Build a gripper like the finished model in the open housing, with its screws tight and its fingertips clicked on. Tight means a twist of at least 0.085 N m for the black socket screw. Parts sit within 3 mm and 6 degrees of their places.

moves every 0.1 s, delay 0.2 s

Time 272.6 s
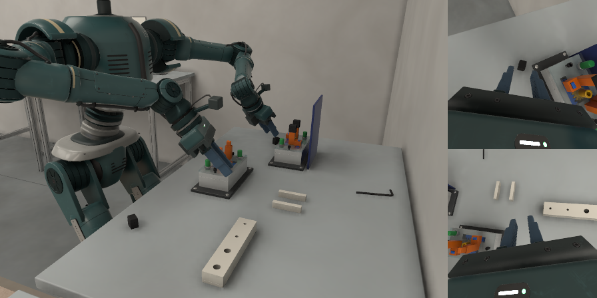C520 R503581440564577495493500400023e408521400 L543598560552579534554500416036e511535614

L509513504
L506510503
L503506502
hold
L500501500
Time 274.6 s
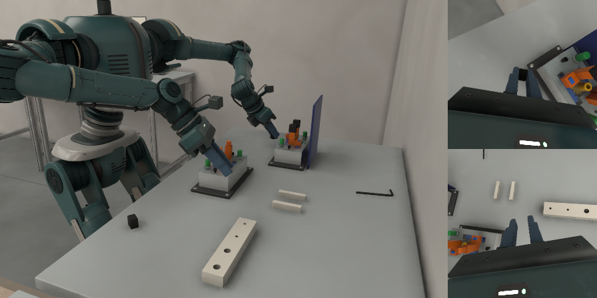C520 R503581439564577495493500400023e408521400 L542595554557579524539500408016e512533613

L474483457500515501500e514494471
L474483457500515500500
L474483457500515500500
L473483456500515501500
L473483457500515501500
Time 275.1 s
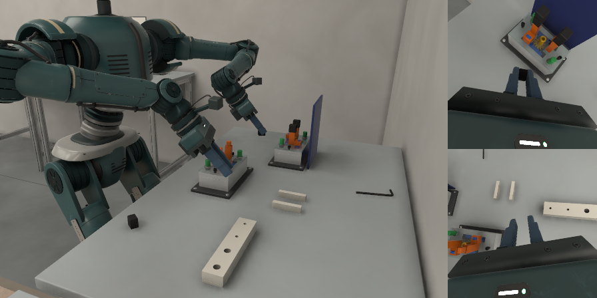C520 R503581439564577495493500400023e408521400 L530586532560579509514500401016e518532600

L474483457500515500500e506494460
L474484457499515500500e504490460
L473485456499515501500e502483459
L473486457500515501500e499480458
L475489461500513500500e497485462
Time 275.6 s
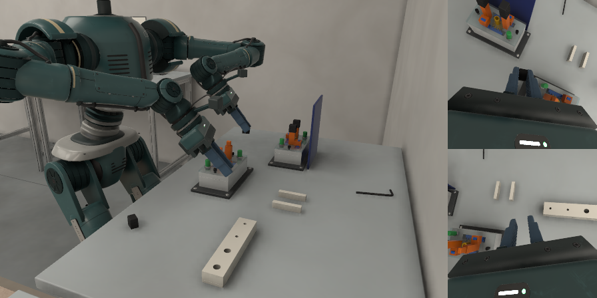C520 R503581439564577495493500400023e408521400 L516577509560580492486500401016e522529579

L478494467500511500500
L485502477500509501500
L491508486500506501500
L496507494
hold
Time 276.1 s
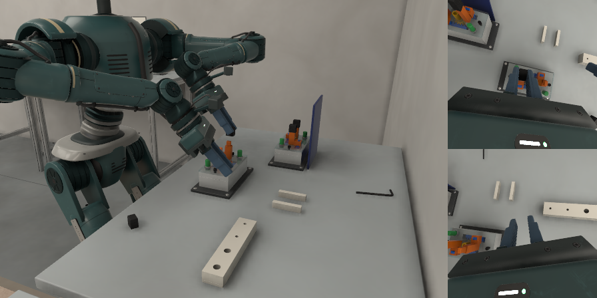C520 R503581439564577495493500400023e408521400 L505575490556580480466500406016e521524560

hold
L501500500
hold
hold
hold
L500501500
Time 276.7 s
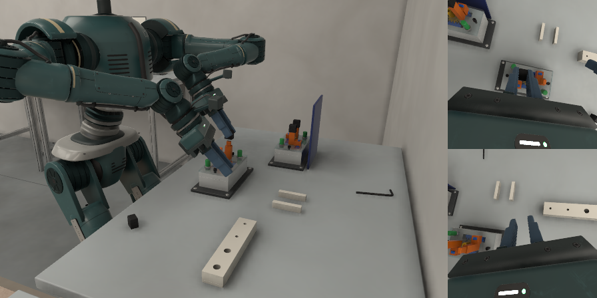C520 R503581439564577495493500400023e408521400 L505576490556580479465500406016e520525559

L501503500500501499500
L501504500
L500504500
L499504500
L499505500
L500506500
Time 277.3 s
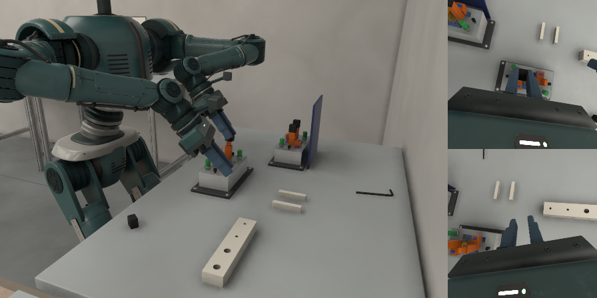C520 R503581439564577495493500400023e408521400 L505577490556580479464500407016e520525560

L500508501
L500500500
hold
hold
hold
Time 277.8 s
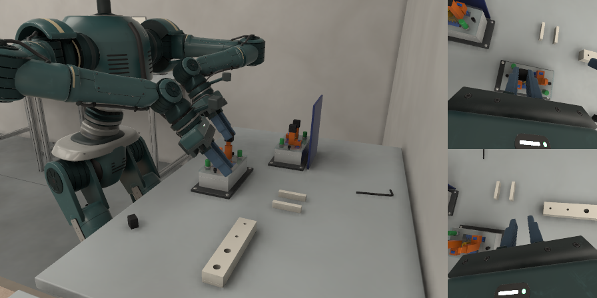C520 R503581439564577495493500400023e408521400 L505578490556580479464500407016e520526559

hold
hold
L500504501
L500506501
L500507501
hold
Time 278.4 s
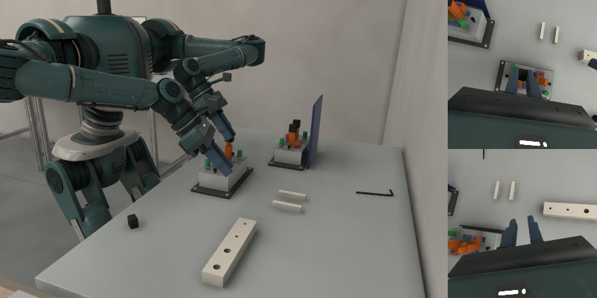C520 R503581440564576495493500400023e408521400 L505578490557579478464500407016e520526559

hold
L500502500500500501500
L500498500500500500500
L500498500500500500500
L499498500500500501500
hold
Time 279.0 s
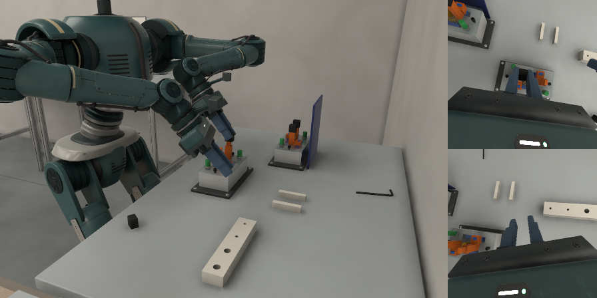C520 R503581439564577495493500400023e408521400 L505577490557579478464500407016e520526560

L500501501
hold
L500500500
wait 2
L500501500
L500504500501500500500
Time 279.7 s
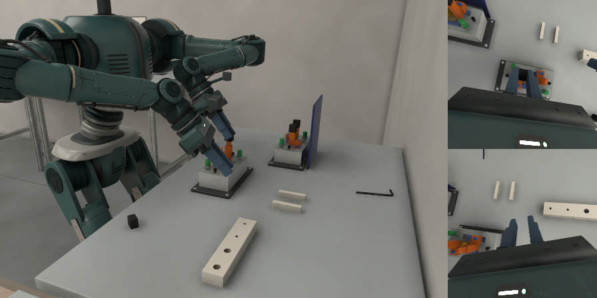C520 R503581439564577495493500400023e408521400 L505577490556580478464499407016e520526560

L500506500
L500507500
L500507500
L500508500
L501508500
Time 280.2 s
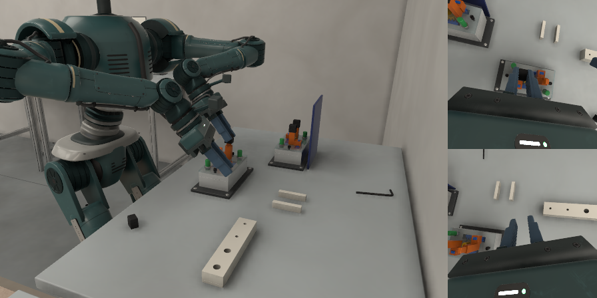C520 R503581440564576495493500400023e408521400 L505579490556580479464500407016e520527559

L500500500
hold
hold
hold
hold
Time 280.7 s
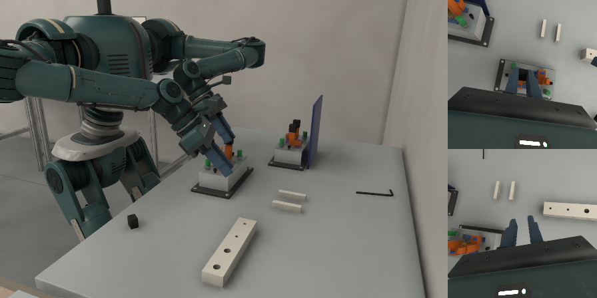C520 R503581439564577495493500400023e408521400 L505580490556580479464500407016e520527559

L501500500
hold
L500502500
L500505500
L500507501
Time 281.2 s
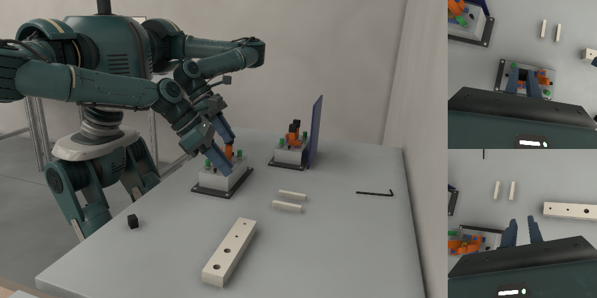C520 R503581439564577495493500400023e408521400 L505580490556580479464500407016e520528559

L500510501
L500512501
L500510500
hold
hold
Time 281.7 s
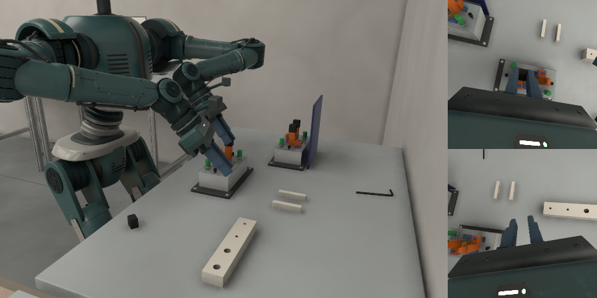C520 R503581440564576495493500400023e408521400 L505581490557579478464500407016e520528559

L500506501
L500503501
hold
hold
L500500500500500500500
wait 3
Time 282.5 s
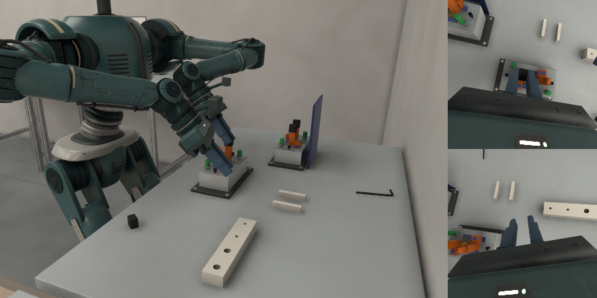C520 R503581439564577495493500400023e408521400 L505581490556580479464500407016e520528559

L500500500500500500510
hold
hold
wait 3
R492501498500498500517 L500498500
R484503495500495501500 L500496500
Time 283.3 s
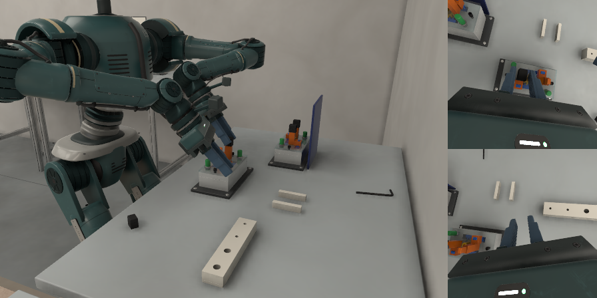C520 R503581439564577495493500400023e408521400 L505581490556580479464500407026e520528559

R474504492500492501500 L500491500
R467505489500490501500 L502486501
R460506487500489502500 L513482507500504500500
R457507487500487503500 L525483513500508499500
R456507487500486502500 L534491519499510498500
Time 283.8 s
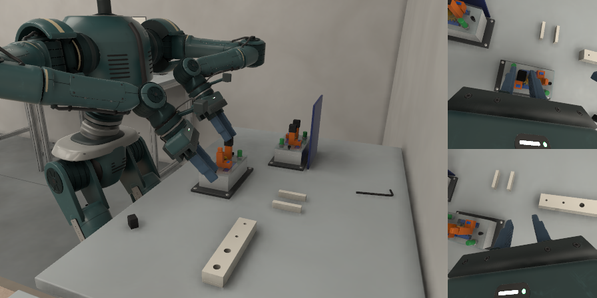C520 R490583435563577503505500400040e390521397 L505576490556580478464500407026e521525563

R455507486500486502500 L537499521499511497500
R454507486500487502500 L533503519499510498500
R454507486500487502500 L527503515499507498500
R455509486500486503500 L519502511499505499500
R456510486499486503500 L513502507499503499500
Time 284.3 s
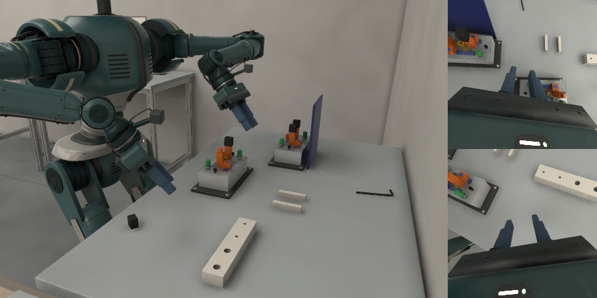C520 R466586427558579517529500404040e361524403 L523573501554578467448500415026e521524589

R460511488499487502500 L507501504
R467512490499489501500
R481514495500492501500
R493514499500495501500
R499509501
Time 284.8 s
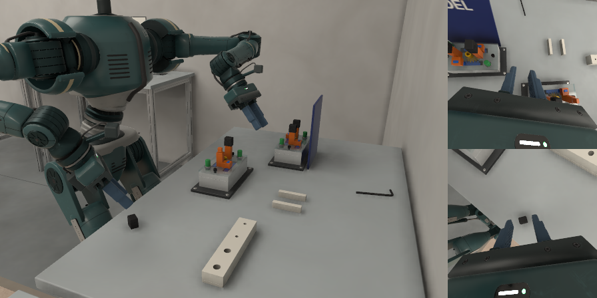C520 R445592421551581528549500413040e346526410 L527574503554576464444500417026e520524594

R500503500
hold
hold
hold
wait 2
R503505502
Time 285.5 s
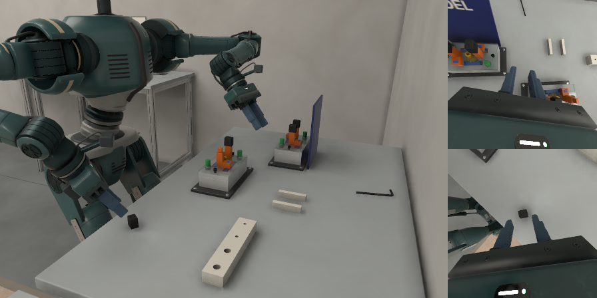C520 R445595421549582530551500414040e347526410 L527574503554576464445500417026e520524594

R507511504
R509515505500499500500
R509516505
R509515504
R508514504
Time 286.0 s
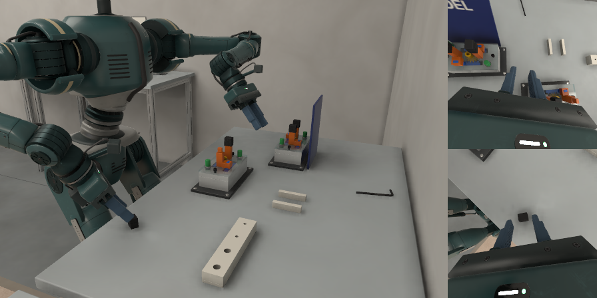C520 R448601423549582530552500415040e353526406 L527574503554576464445500417026e520524594

R506510503
R504506502
hold
hold
R500500500
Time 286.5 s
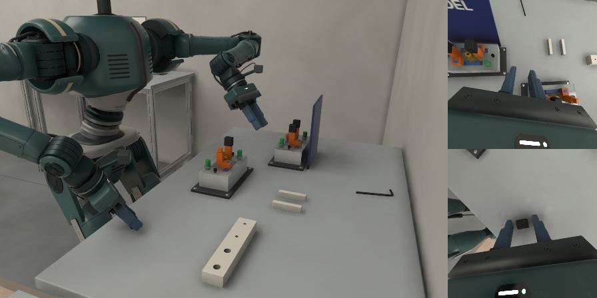C520 R451606424549582530552500415040e357526404 L527574503554576464445500417026e520524594

R500500500500500500460
hold
hold
hold
hold
hold
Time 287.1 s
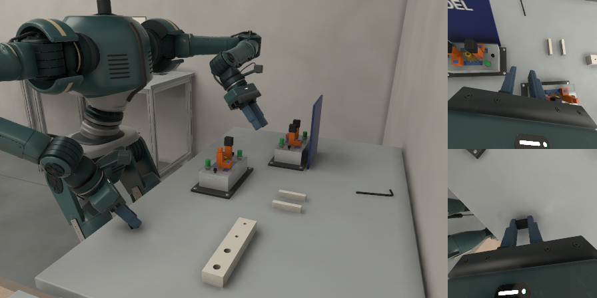C520 R451606424549582530552500415022e358526404 L527574503554576464445500417026e520524594

hold
hold
R501494501500499500500
R503487503499498500500
R510481511499495500500
R517477521500491501500
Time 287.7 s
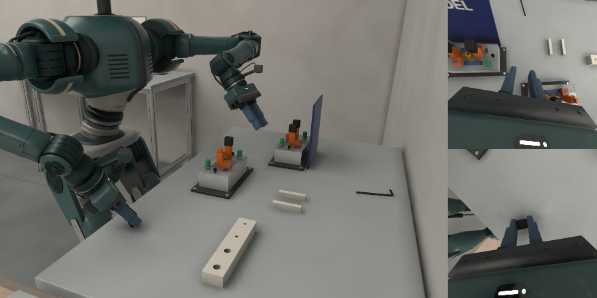C520 R451604424549582530553500415021e357526404 L527574503554576464445500417026e520524594

R525475529500489500500
R530477534500488500500
R531479536500488500500e544490488 Le501500500
R532480537500488499500e547488490
R532480536500488499500e550489494
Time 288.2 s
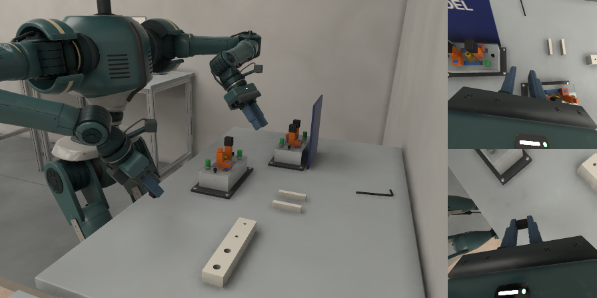C520 R465591440541582539569500428021e373523399 L527574503554576464445500417026e520524594

R532481536500488500500e551490497
R532480536500488499500e553489502 Le501497500
R532480537500488499500 L500500500500501500500
R532480537500488499500
R531482536500488499500
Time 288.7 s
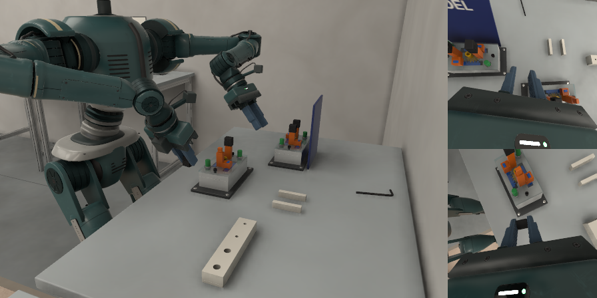C520 R482580460532582547584499445021e401517399 L527574503554576464444500417026e520523594

R529487533500489500500
R525492529500491500500
R517501520500493499500
R510507511500496499500
R505506504
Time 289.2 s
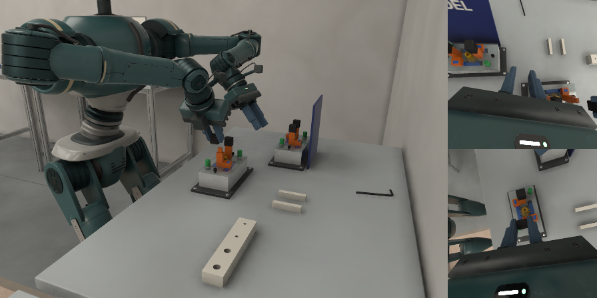C520 R495574476524582552592498461021e420515405 L527574503553576464444500417026e520523594

hold
R500501500
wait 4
R500501500
R500503500
R501505501501501500500
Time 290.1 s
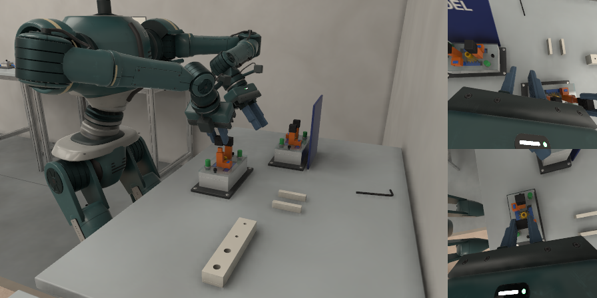C520 R497576478523582552593498463022e425517407 L527574503553576464444500417026e520524594

R501505501
R500504500
R500504500
R500506500
R500508499
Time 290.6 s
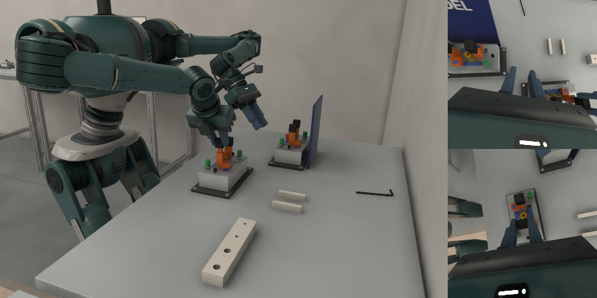C520 R497578478524582553592498462022e425518407 L527574503553576464444500417026e520524594

R500500500500500500500
R500500500
hold
hold
hold
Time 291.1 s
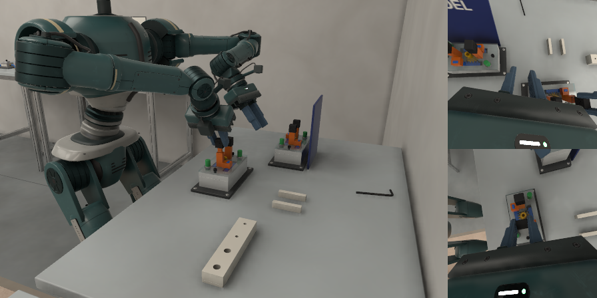C520 R497578478524581553592497462022e425518406 L527574503553576464444500417026e520524594

hold
R500504500
R500506500
R499507499
hold
hold
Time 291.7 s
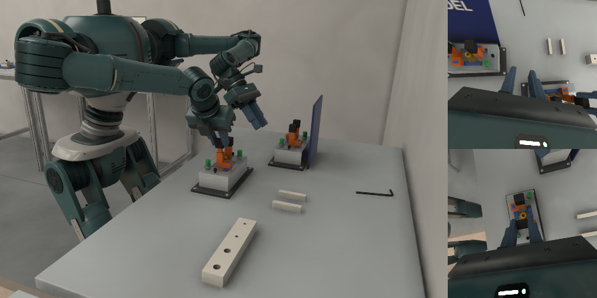C520 R497578478525581553592497462022e425519406 L527574503554576464444500417026e520523594

R500502500
R500498500
R500498500
hold
hold
